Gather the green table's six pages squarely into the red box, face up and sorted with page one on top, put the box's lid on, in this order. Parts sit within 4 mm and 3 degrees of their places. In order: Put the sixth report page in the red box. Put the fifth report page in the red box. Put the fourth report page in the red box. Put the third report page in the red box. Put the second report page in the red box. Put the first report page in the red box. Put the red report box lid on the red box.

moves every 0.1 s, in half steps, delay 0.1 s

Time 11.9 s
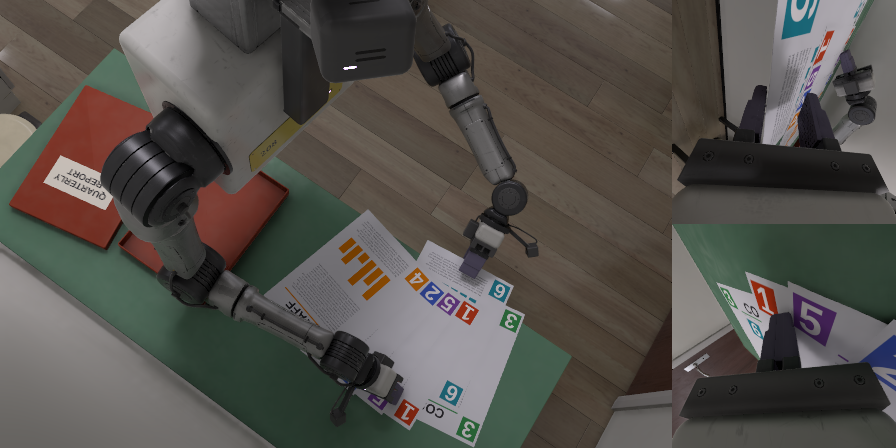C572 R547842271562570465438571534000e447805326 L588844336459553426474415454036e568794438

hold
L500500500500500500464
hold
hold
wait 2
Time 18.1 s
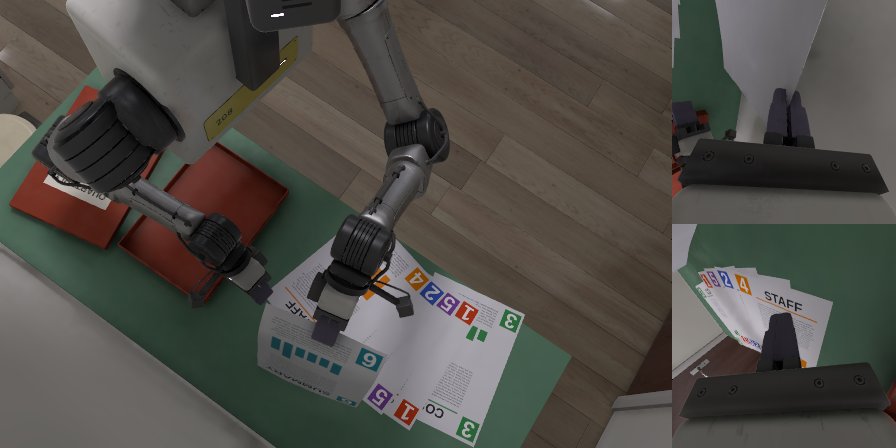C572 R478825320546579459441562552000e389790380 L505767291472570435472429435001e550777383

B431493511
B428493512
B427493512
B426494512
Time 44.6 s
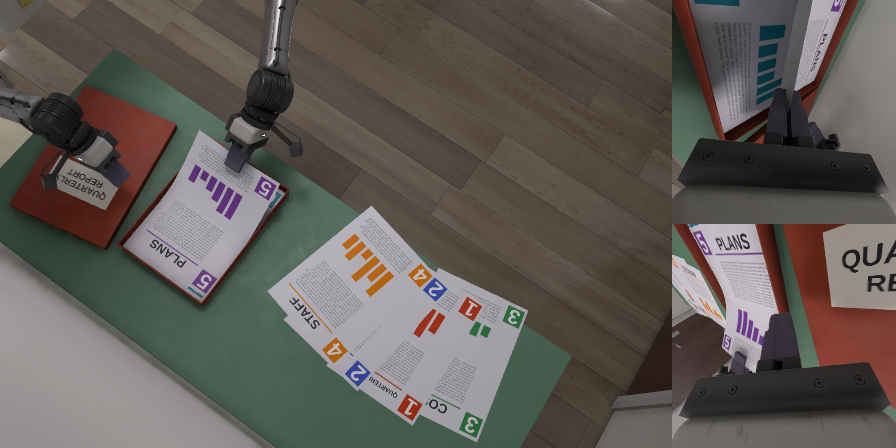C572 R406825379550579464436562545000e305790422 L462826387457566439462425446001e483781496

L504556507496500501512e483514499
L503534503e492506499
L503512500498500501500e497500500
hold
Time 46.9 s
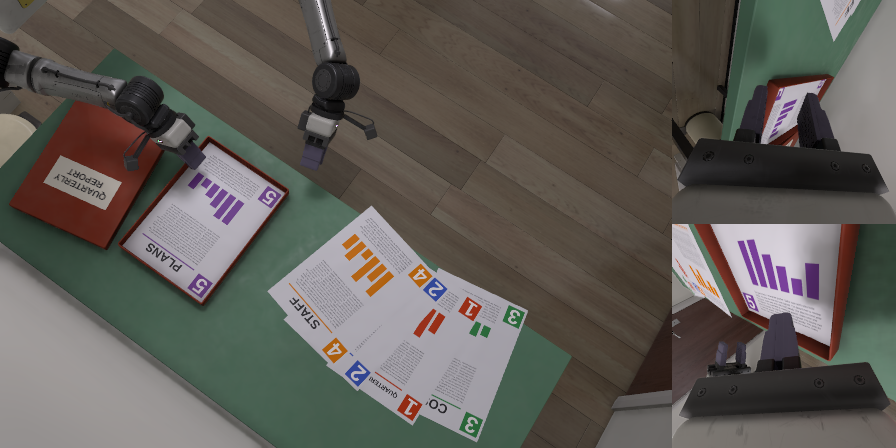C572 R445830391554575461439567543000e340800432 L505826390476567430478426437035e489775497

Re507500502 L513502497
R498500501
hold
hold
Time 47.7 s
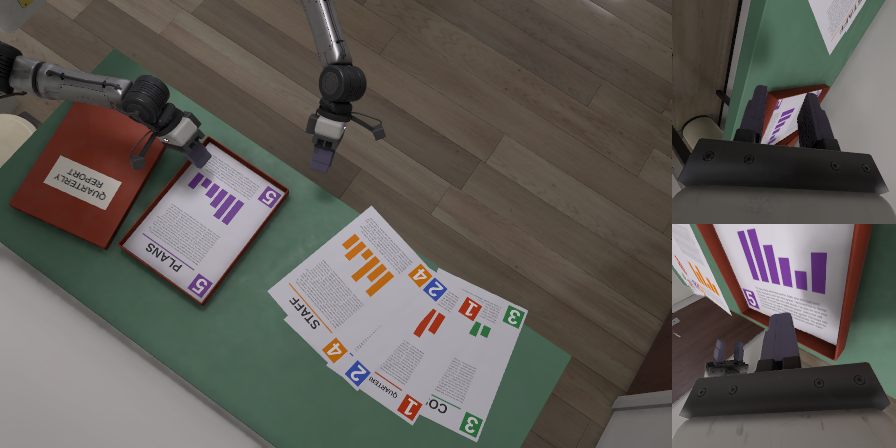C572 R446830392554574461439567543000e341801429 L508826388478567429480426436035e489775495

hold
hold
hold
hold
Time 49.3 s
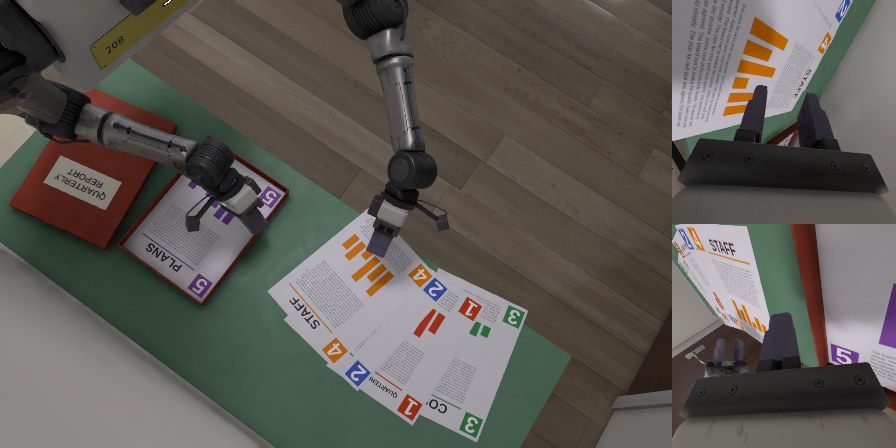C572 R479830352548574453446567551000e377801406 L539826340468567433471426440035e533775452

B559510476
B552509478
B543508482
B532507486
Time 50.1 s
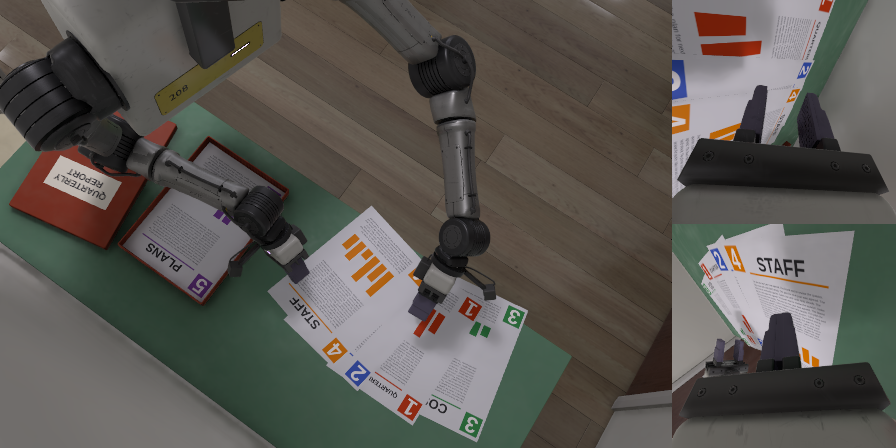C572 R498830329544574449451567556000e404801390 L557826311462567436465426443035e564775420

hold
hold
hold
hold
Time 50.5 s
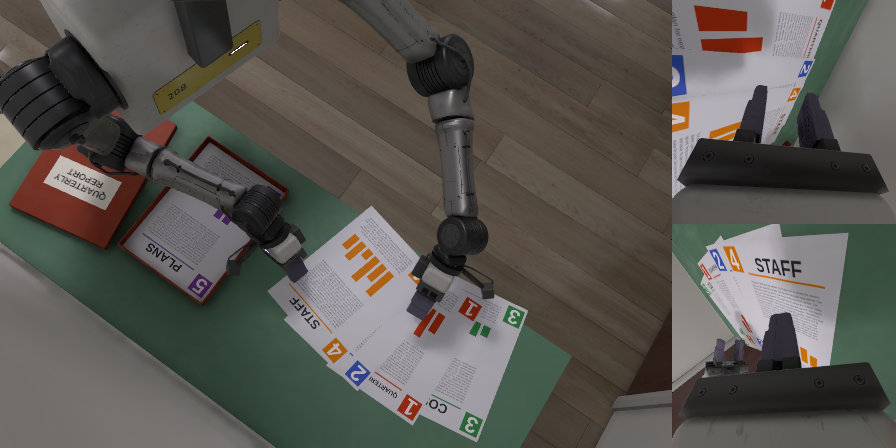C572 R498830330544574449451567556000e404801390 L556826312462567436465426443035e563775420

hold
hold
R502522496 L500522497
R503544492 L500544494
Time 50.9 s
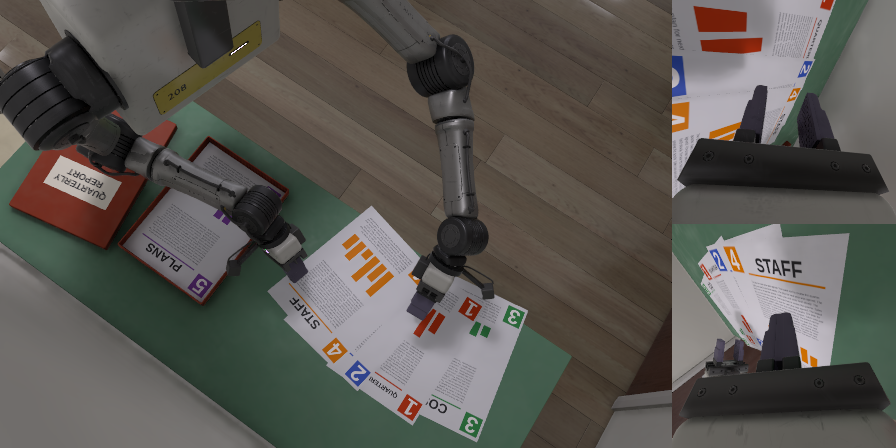C572 R498830330544574449451567556000e404801390 L557827312462567436465426443035e563775420

R502554493 L499556496
R502550496502502499500 L500550497
R502540499 L502540499
R503528503500500500500e500502494 L497530500
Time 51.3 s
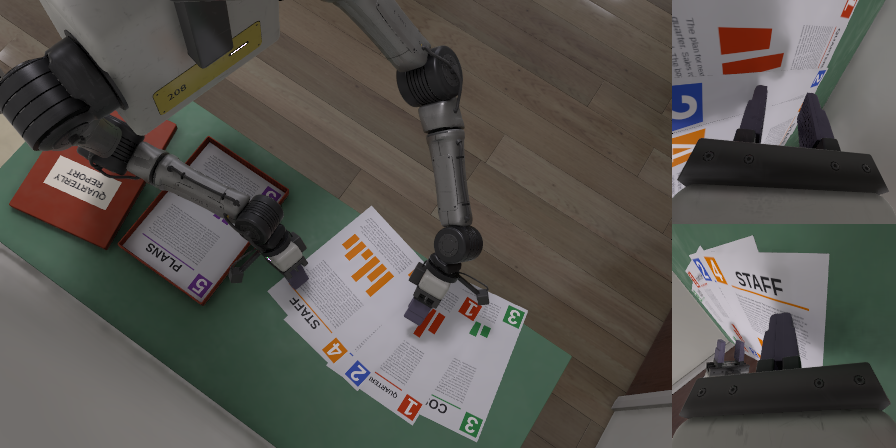C572 R498841328544574449452567557000e405801389 L557837311462567436465426443035e559778416

R510514523e504498507 L486516499
R517506544e510494523 L469508501
R520506559e510494523 L457508503
R518502556e504498510 L456506507501502502500
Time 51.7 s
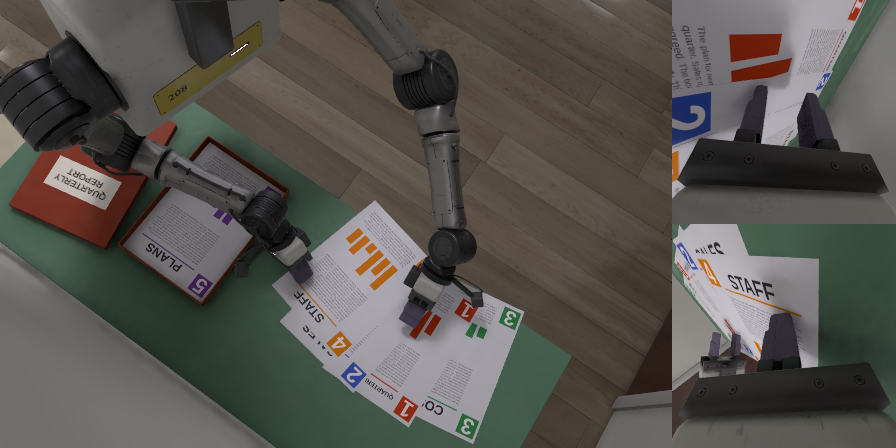C572 R501843333544574449452567556000e406801391 L553839310462567436465426443035e557780415

R501484534e491498502 L472492517501504502500
R479460510e477498501 L491480535500506503500
R455438491e459496502 L511478565495510504500
R437432483501500502500e447494506 L519490592492514507500
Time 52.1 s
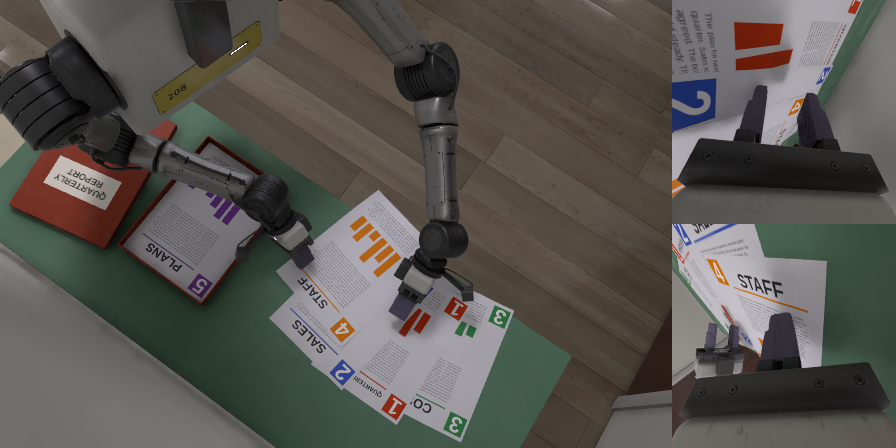C572 R500837339544574449451567556000e404800392 L549836315460566437464425444035e558780420

R418444476503500503500e437488510 L523498608492518507500
R404464472503500503500e425486502 L522500611492518507500
R396480469503500503500e413486489 L523498608492518507500
R394488467503500503500e406482478 L523500608491518508500
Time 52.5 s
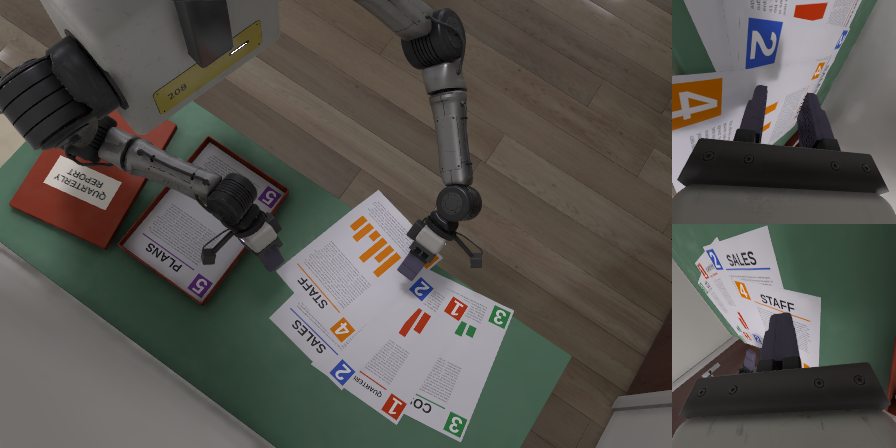C572 R483827334543576451450565557000e392798393 L554836337450561439461421453035e562779437

R396492469504500505500e405476477 L523500608491520508500
R400494471504500505500e408472474 L524504606492518507500
R414496474e419472478 L519518592494516505500
R435496480501500502500 L511536570495512504500
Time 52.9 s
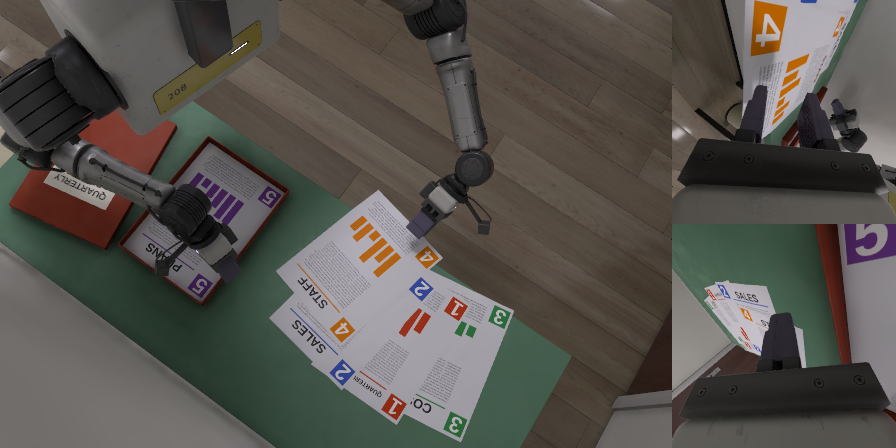C572 R462826328541578453449562559000e372794389 L559836359439555443460417462035e563777453

R463496488501500502500 L494540529497508503500
L481534493
L470518468
L468506470
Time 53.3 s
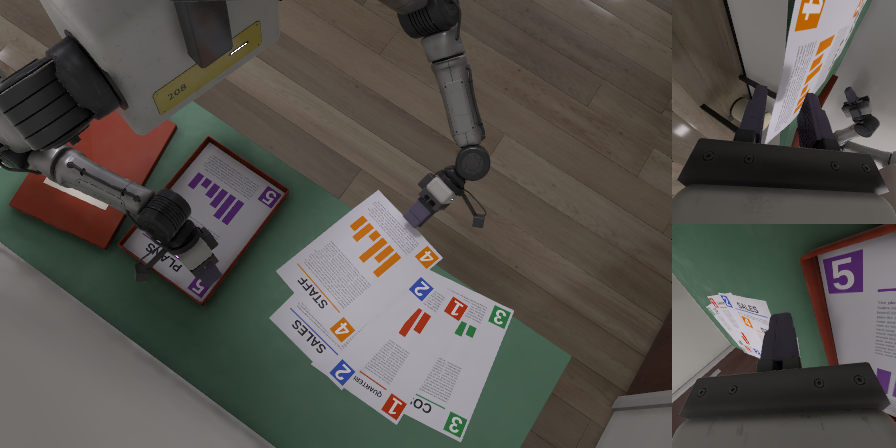C572 R455825326541579454448562559000e364790386 L558843363436553445460415466035e560779455

L477500480
hold
hold
hold
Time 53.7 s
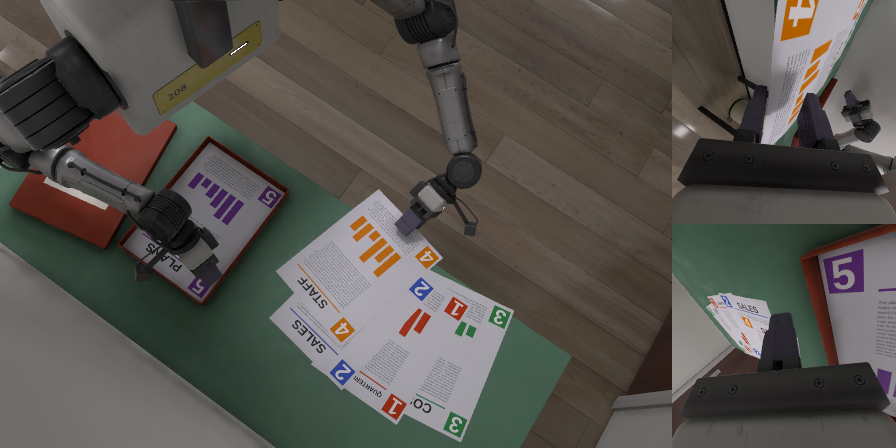C572 R455825326540579454448562559000e364790386 L554844360436553445459415466035e559781453

L500500500500500500464
hold
hold
hold
hold
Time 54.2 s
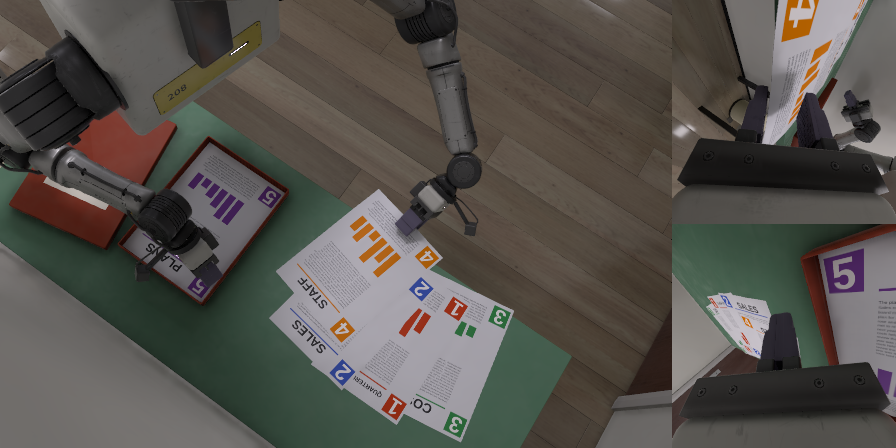C572 R455825326540579454448562559000e364790386 L554844360436553445459415466029e559781453

hold
hold
hold
hold
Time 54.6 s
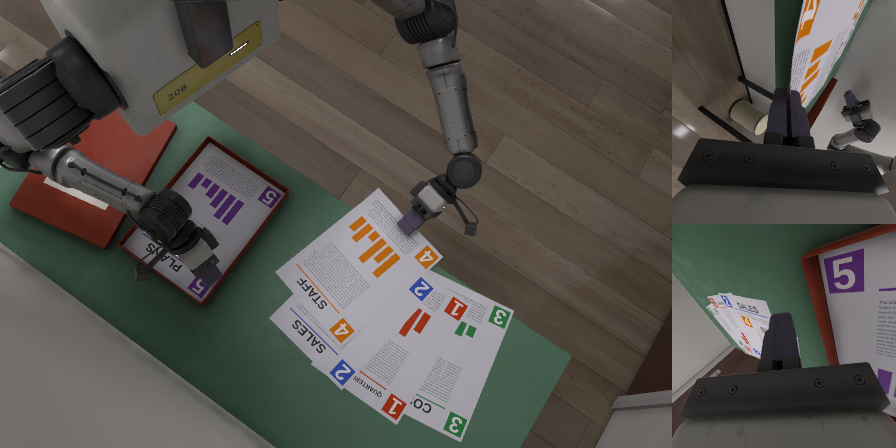C572 R455825326540579453448562559000e364790386 L554844360436553445459415466001e559781453

hold
L500486500
L499460498
L497432497e525468526
L495412497e533458529
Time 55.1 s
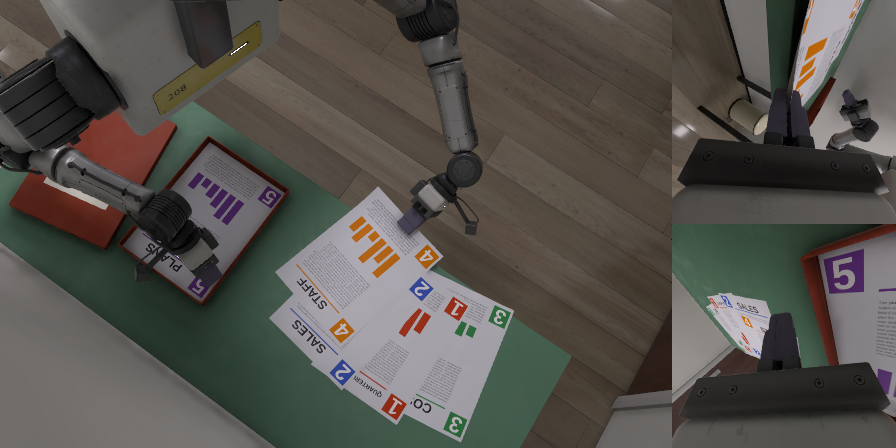C572 R455825326540579453448562559000e364790386 L554840360436553445459415466001e560779455

L491402492502500499500
L487398488505500496500
L480396483506500495500
R500500500 L476394479508502493500
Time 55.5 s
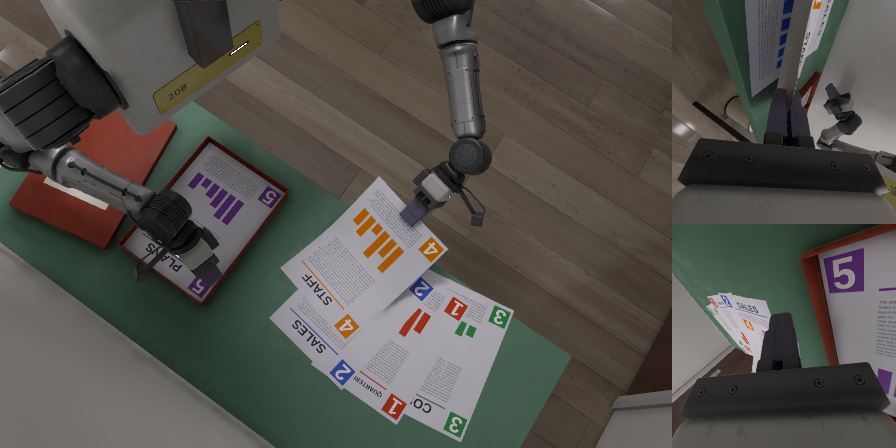C572 R455825326540579454448562559000e364790386 L552821358437555445458417464001e567770460

L470396475508502491500
L468398472509502489500
L462402469508500491500
L459404462508500493500
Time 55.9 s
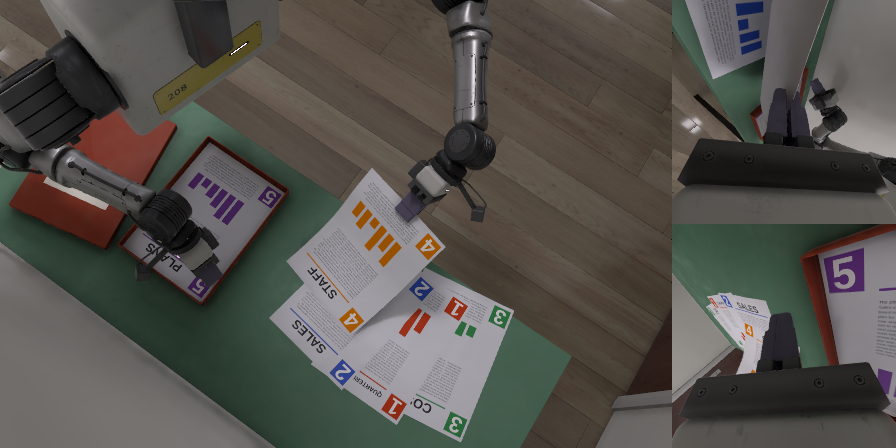C572 R455825326540579453448562559000e364790386 L546800354441562449452422460001e574762458

L451410456506500495500
L444416451
L437424446502500499500
L433430442
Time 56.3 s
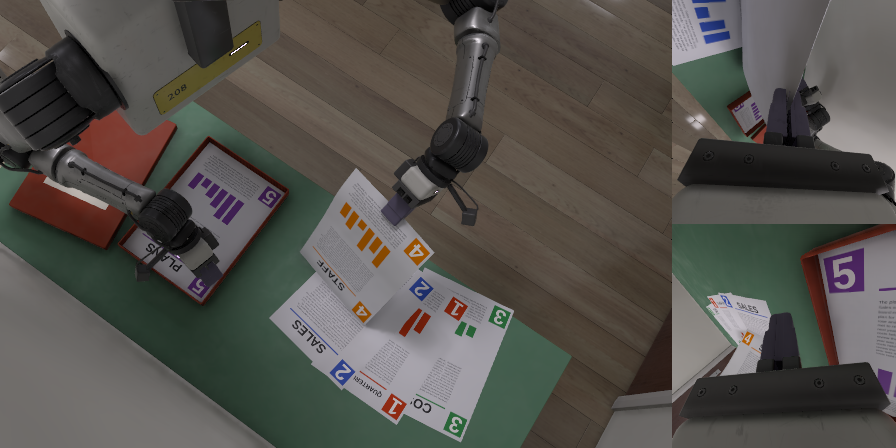C572 R455825326540579453448562559000e364790386 L536781345443567452449426457001e578759447

L428440436500496500500
L422454432500492500500
L420470429502488499500e481506397
L417484426502486499500
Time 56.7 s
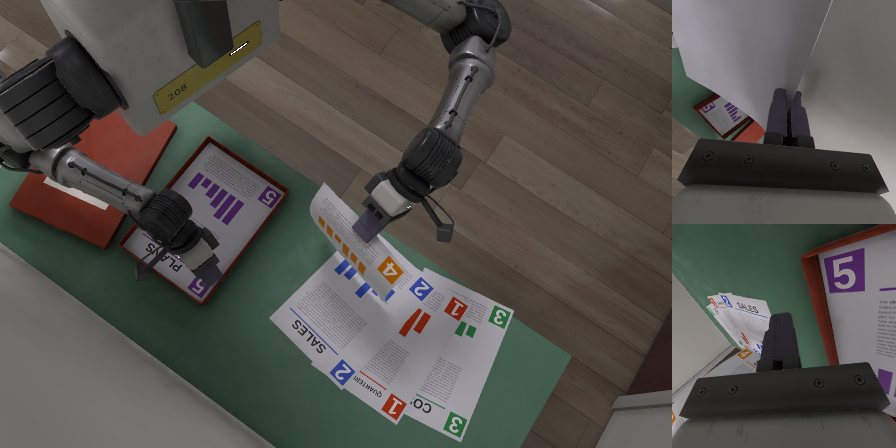C572 R455825326540579453448562559000e364790386 L521769332445567451450426455001e576760428

L416494425502484499500
L416500425502482499500
L416500425503482497500
L419500425503482497500
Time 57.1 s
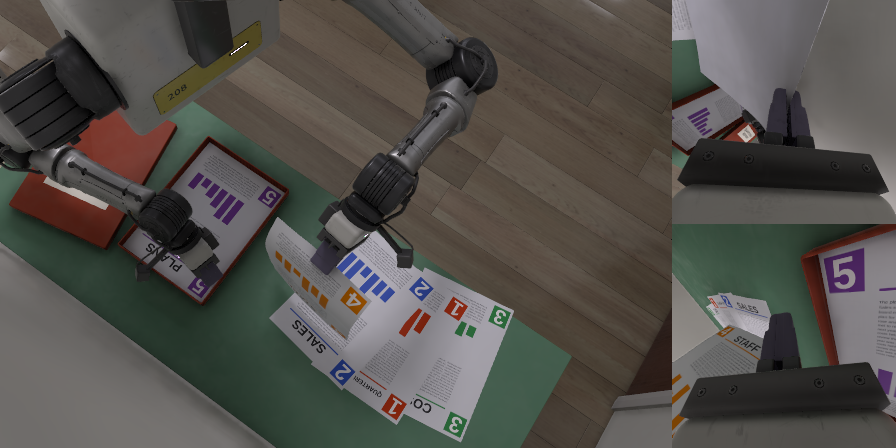C572 R455825326540579453448562559000e364790386 L504767317451568446454427449001e568763407

L416500425502482499500
L417502426502482499500
L422500432502482499500e430498420
L437500443502486499500
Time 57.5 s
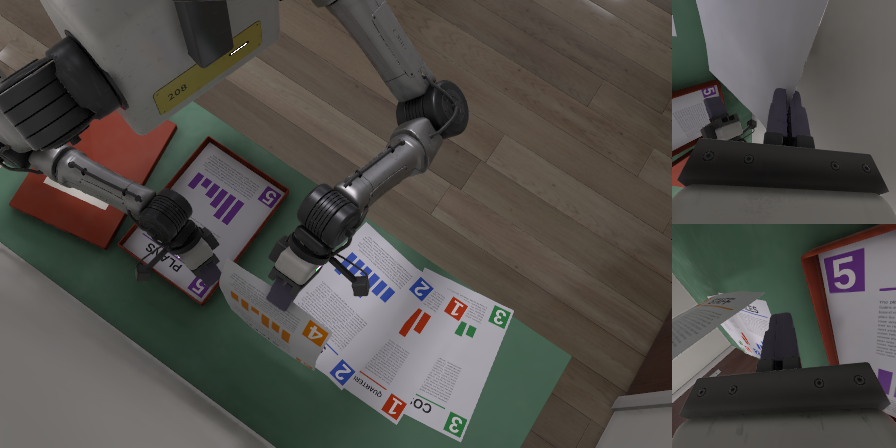C572 R455825326540579453448562559000e364790386 L486767302459570441460428443001e554765387

L459500462502490499500
hold
hold
L501500502
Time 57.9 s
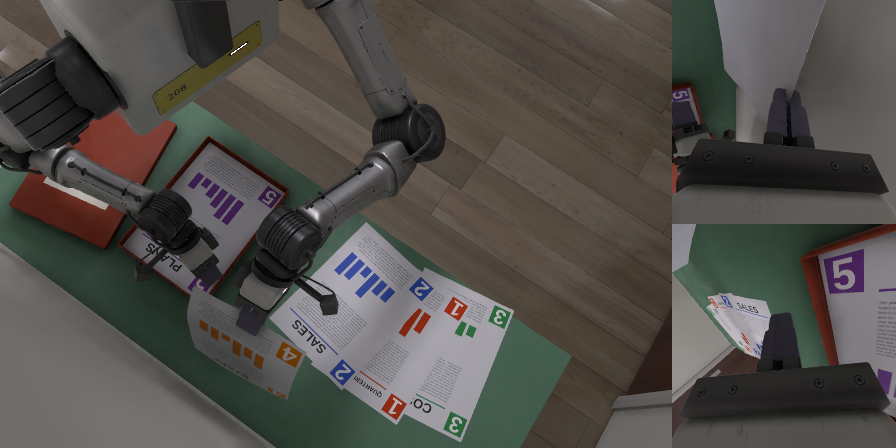C572 R455825326540579453448562559000e364790386 L477767294464571439464429439001e545764378

L500500500
B499500500
B494499502
B485496506
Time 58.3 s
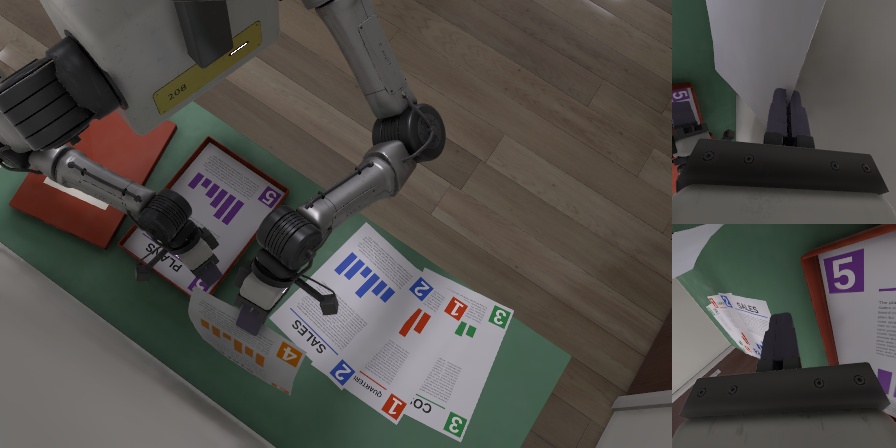C572 R455825326540579453448562559000e364790386 L477767294464571439464429439001e545764378

B474493512
B462491516
B452490520
B444488523
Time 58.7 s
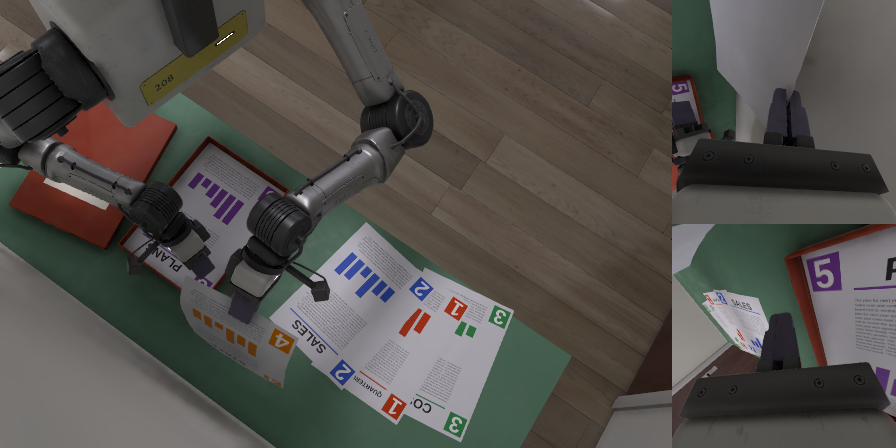C572 R450825332542579455447562558000e357790390 L473767300466571438466429438001e538764387

B438487526
B433488527
B431489529
B430490529
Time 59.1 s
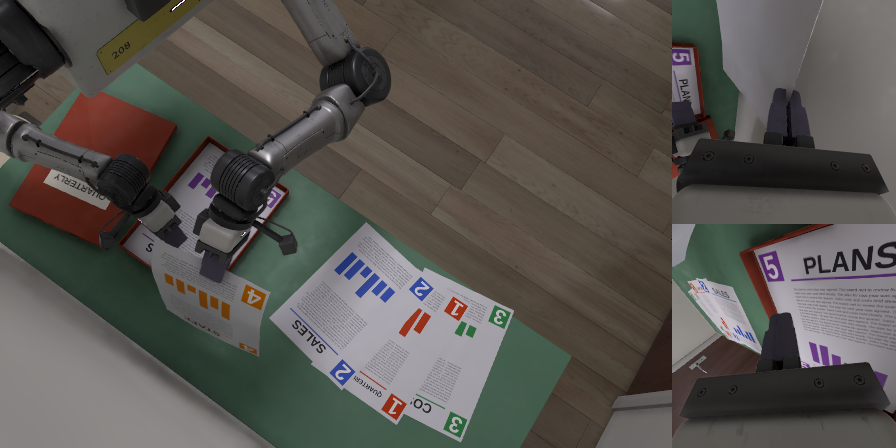C572 R434825347545579458443562554000e338790398 L460767317470571436470429436001e519764408

B432492528
B435494526
B441495525
B448497522
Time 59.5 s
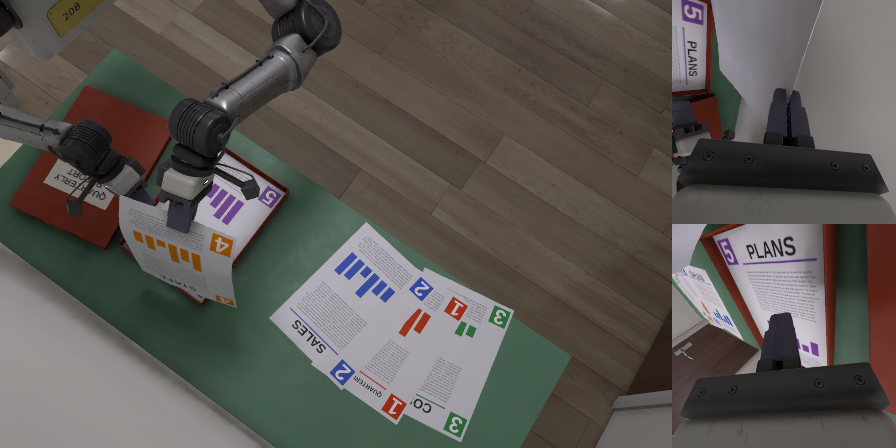C572 R418825366548579461438562549000e318790409 L445767338476571434475429434001e497764433

B457499518
B468499513
B479499508
hold
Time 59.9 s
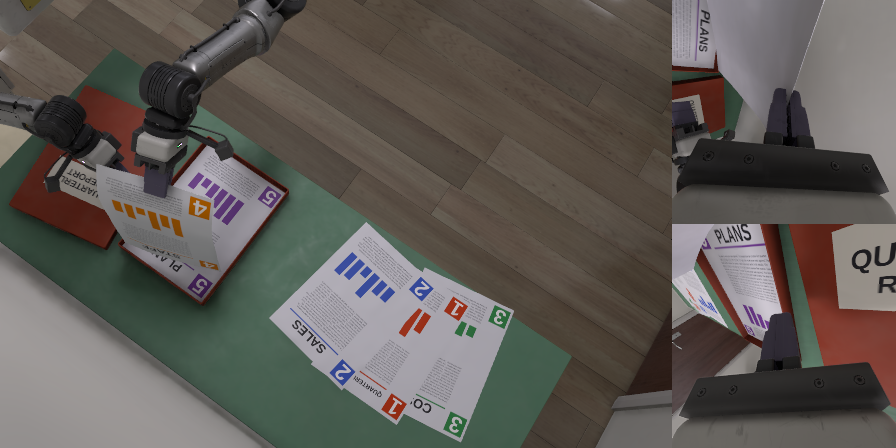C572 R406825378550579464436561546000e304790415 L436767352479571433479429432001e482764449

hold
hold
hold
hold
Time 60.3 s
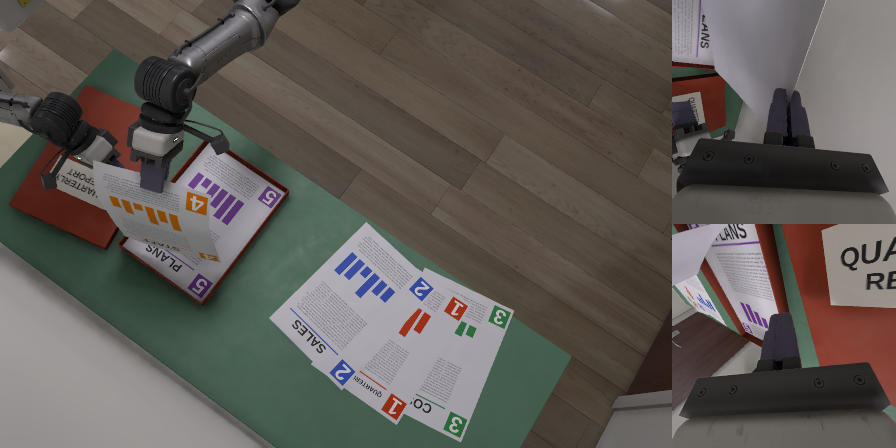C572 R406825379550579464436562545000e303790416 L435767353480571432479429432001e480764451

hold
hold
hold
hold
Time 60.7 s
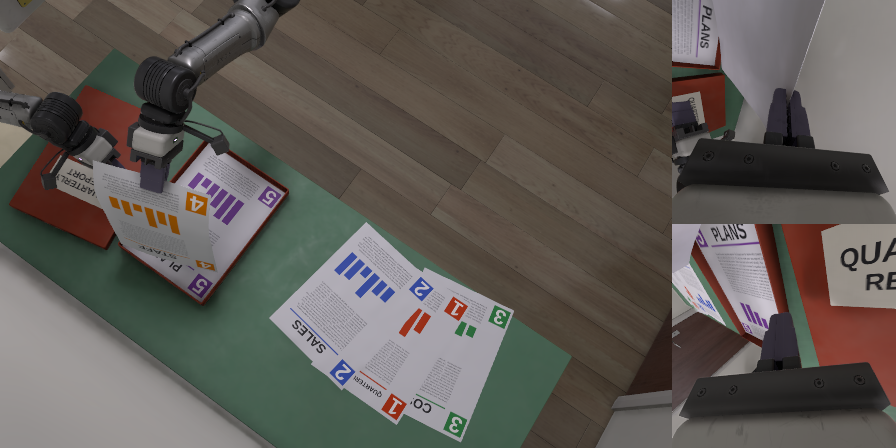C572 R406825379550579464436562545000e303790416 L435767353480571432479429432001e480764451

hold
hold
hold
L502522499500498500500
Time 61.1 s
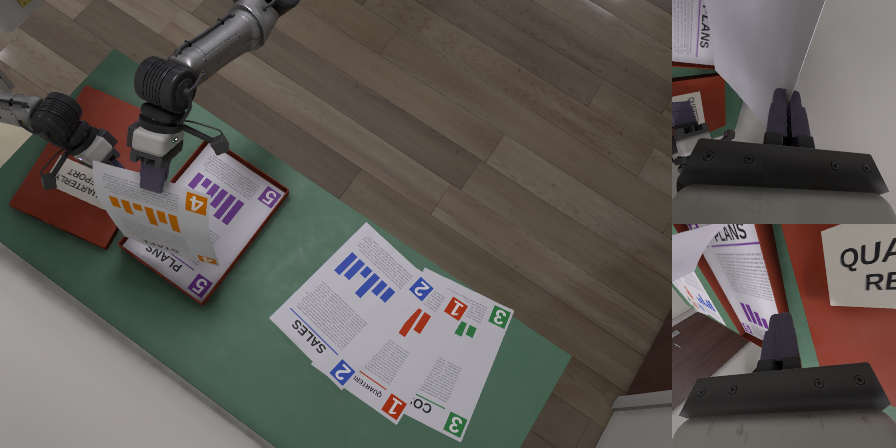C572 R405825379550579464436562545000e303790416 L435767353480571432479429432001e480764451

L503544500
L508554509500504500500
L516548521500514500500
L533540535501526502500
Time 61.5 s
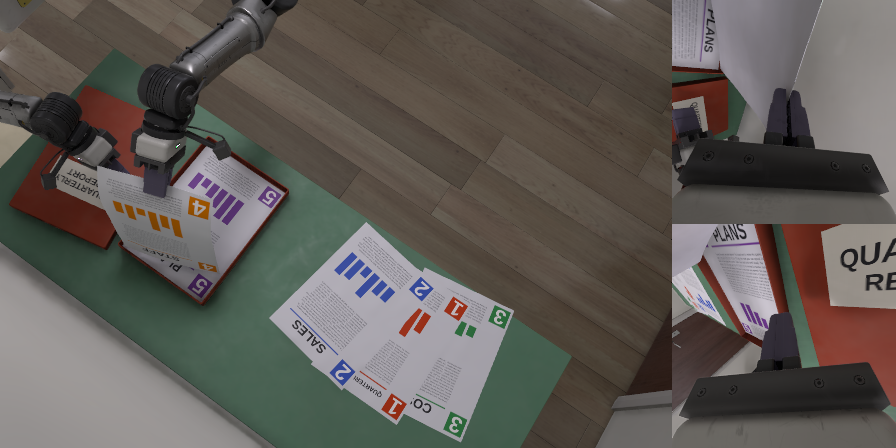C572 R405825379550579464436562545000e303790416 L435774353479571432479429433001e479767454

L545534548501534502500
L559538558500534500500
L562550565500530500500e543492579
L561564569500520500500
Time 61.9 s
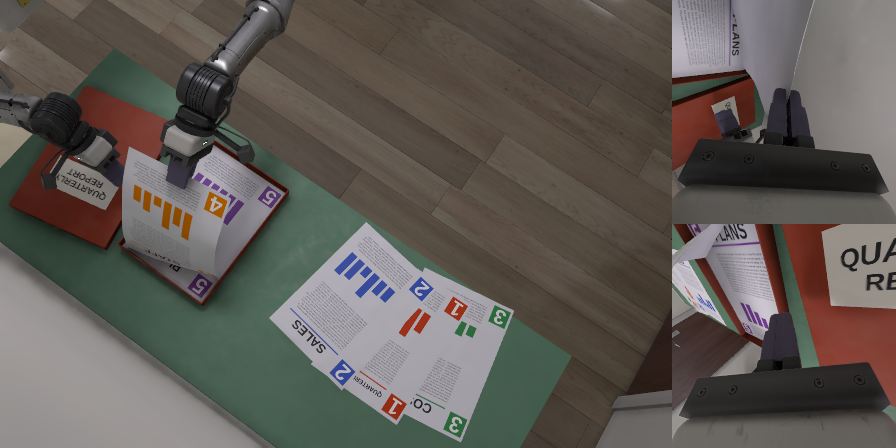C572 R406825379550579464436562545000e303790416 L444782362466571438465429438001e487767465

L555572572
L546582568
L540588561498500501500
L534596550497500503500
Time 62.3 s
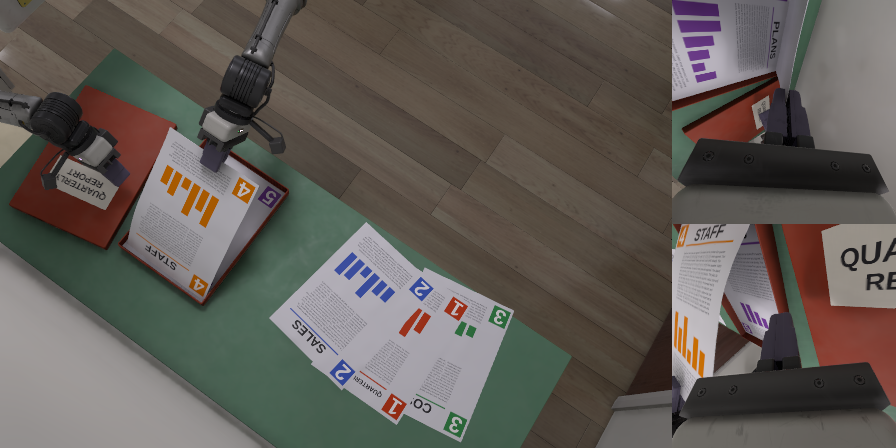C572 R405825379550579464436562545000e303790416 L455796376460570441460429442001e491770483

L530600543497500503500
L523596533497500503500
L517586525496500501500
L513576518494500502500e482518516
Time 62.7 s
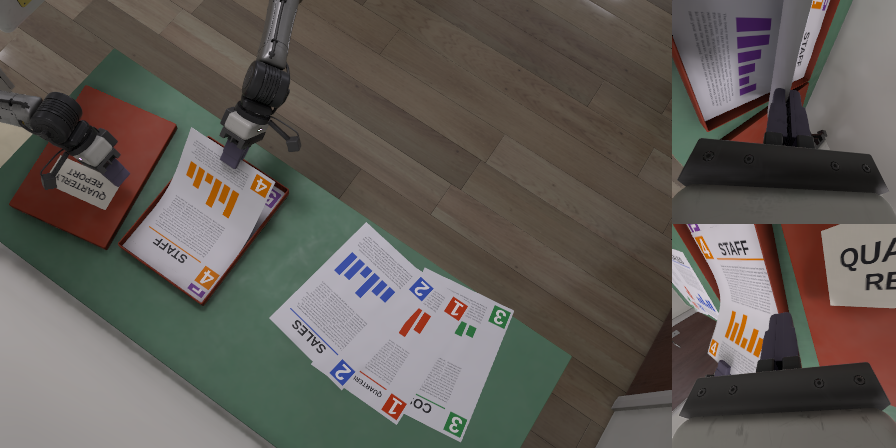C572 R405825379550579464436562545000e303790416 L462816385459568440462427444001e487776494

L509570513
L508564509497500503500
L504556505497500503512
L503534503497498503500
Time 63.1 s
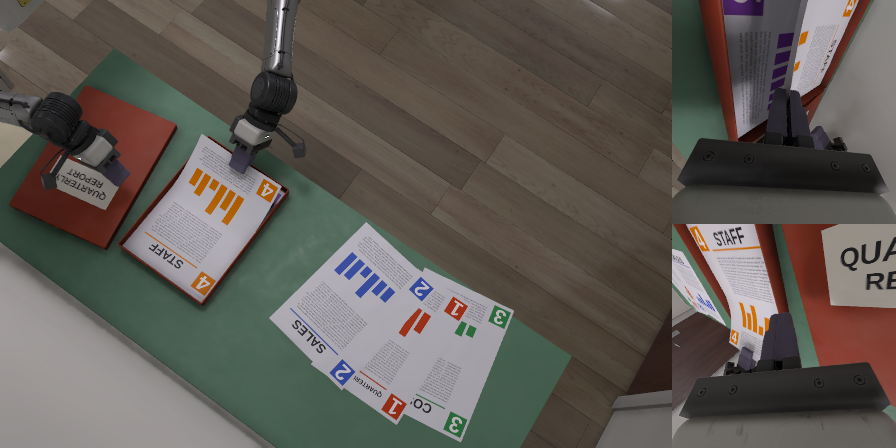C572 R406825379550579464436562545000e303790416 L464831388457566438463425446001e483780496

hold
L500500500499500498500
hold
hold
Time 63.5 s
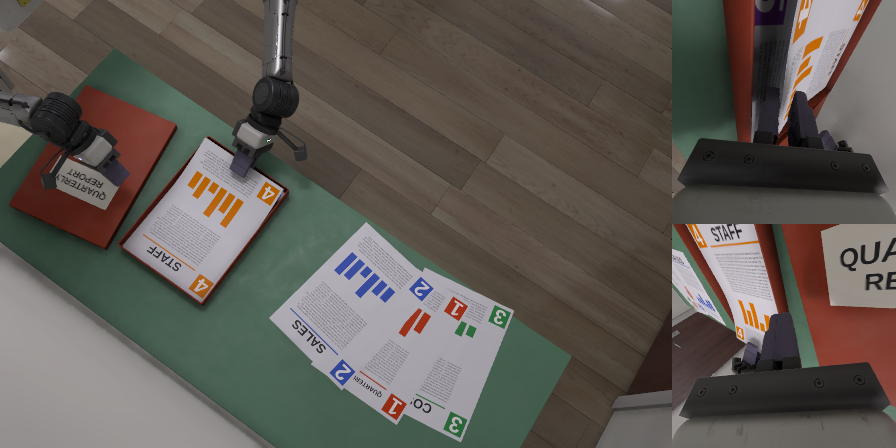C572 R405825379550579464436562545000e303790416 L464835389457564436464423447013e481782496

hold
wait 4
L502500499
hold
hold
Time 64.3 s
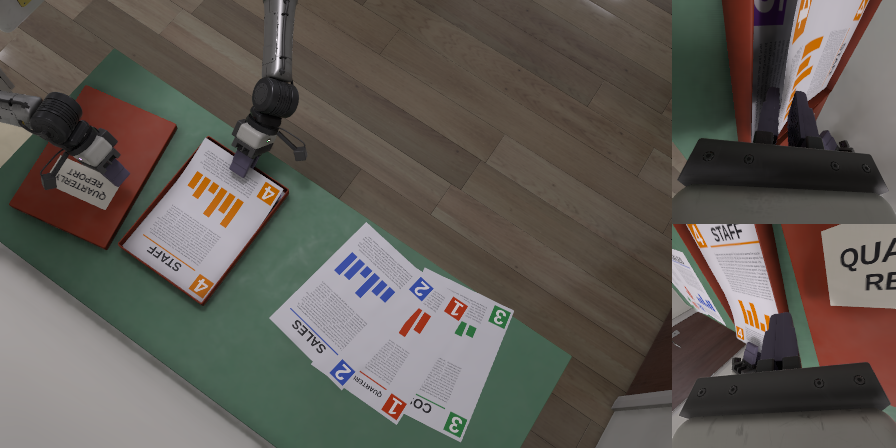C572 R405825379550579464436562545000e303790416 L464835389457564437464423447013e481782496

hold
R517502493500498500500 L509486513
R539504484499496498500 L518470527
R567504476 L530458540
R581506471499494498500e573542462 L537456542500498500522
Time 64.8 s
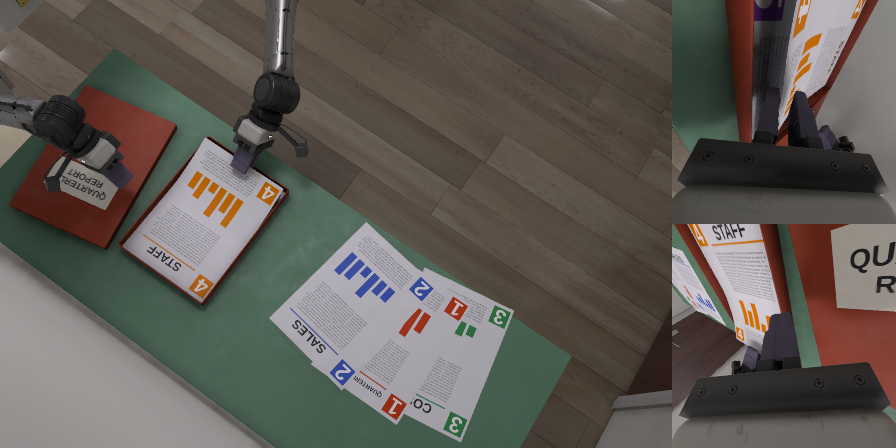C572 R409825377551578465435562544000e306792414 L466833391457564437464423447013e483780499

R587508469497492497500e578540453 L555464524501488502500
R587508466499492496500e578534453 L577474497501478502500
R587506466500494497500e581528459 L591486468500470500500
R589506465500494497500e582522460 L597498455502464499500
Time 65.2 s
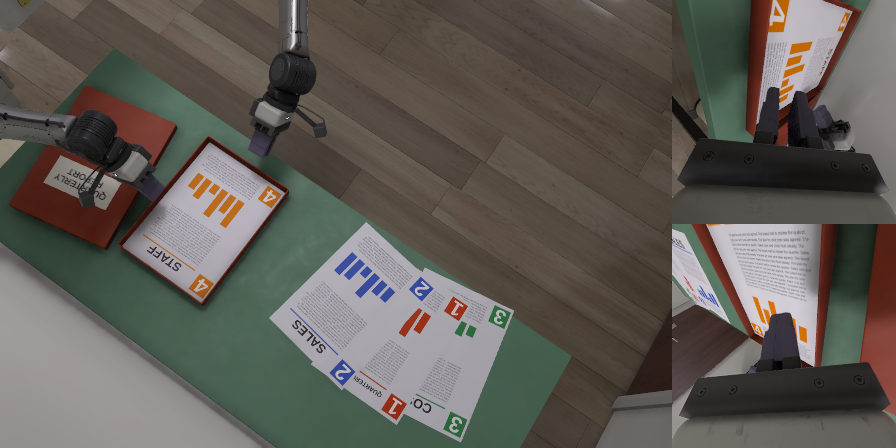C572 R426827371554577466435564541000e322800406 L477825396462565434468424444013e487776505

R587508466497494497500e581516461 L596504448503462500500
R586508465497492497500e579512460 L596506448503462500500
R586508467497492497500e579508463 L597508447502462499500
R583506470500494497500e576504465 L594506450503462497500
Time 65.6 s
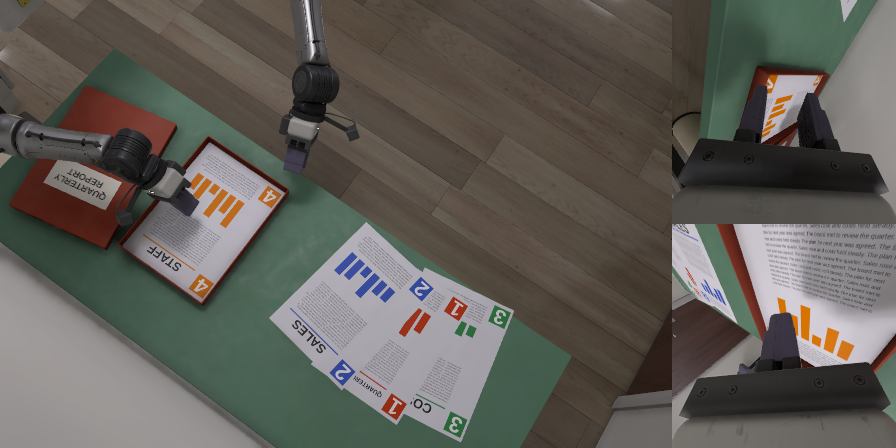C572 R444829364557576468434565537000e338804397 L496825386480566427484425436035e488775497

R570504476500494497500e564502470 L581506456502466499500
R552504481e547500478 L562504467502474499500
R526504490499498498500 L534504481502486499500
hold
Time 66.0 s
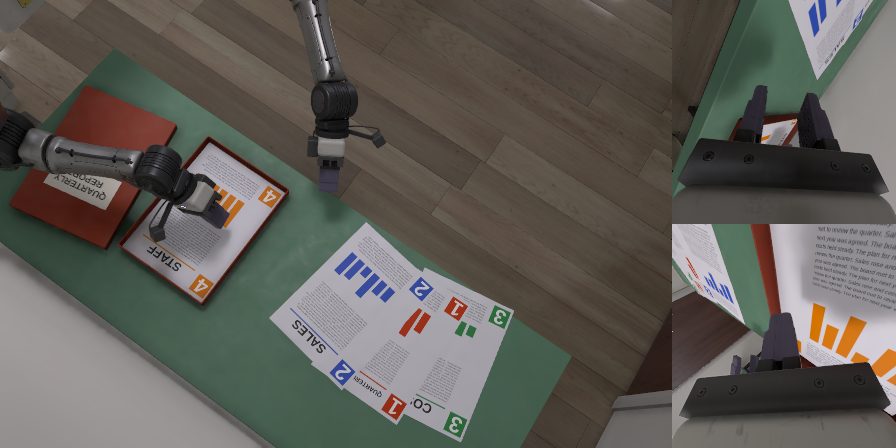C572 R459830358559575470434567534000e352804391 L513826377497567425498425433035e488774486

R498500501
hold
hold
hold
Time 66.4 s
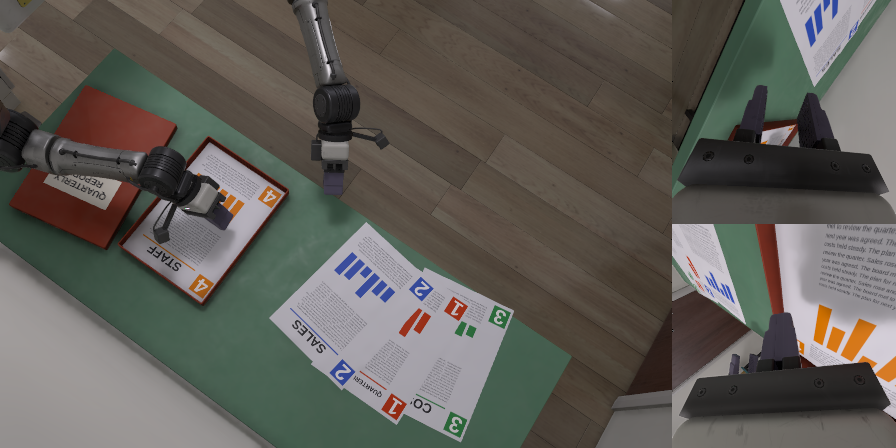C572 R460830358560574470434567534000e353804391 L514826376499567426499426433035e488774484

B502500500
B509500498
B518500496
B529500494
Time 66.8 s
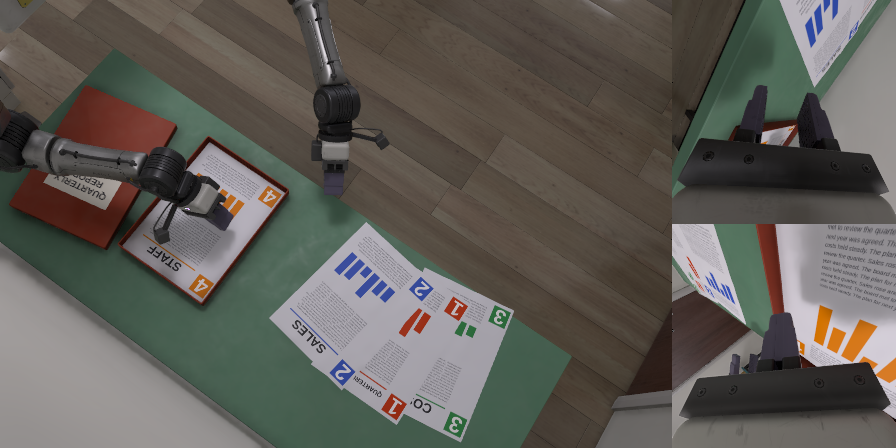C572 R460830358560574470434567534000e354804390 L515827375499567426499426433035e489774483

B538500493
B547501492
B554501490
B560501489
